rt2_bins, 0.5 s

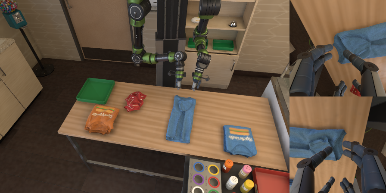R 266 47 146, 0 0 -100, -100 9 0, 23, tips 0 -21 145, 12 19 147, -12 19 146. L 288 173 145, 0 0 -100, 85 -53 0, 24, tips 0 21 146, 12 -20 147, -12 -20 147. Base. Camera 1344 -116 1190, -68 -6 -73, -3 100 -6

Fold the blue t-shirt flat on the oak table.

0 127 128 104 128 128 128 208 128 128 128 128 128 128 128 128 128 128 128 104 128 128 128 207 128 128 128 128 128 128 128 128 128 128 128 128
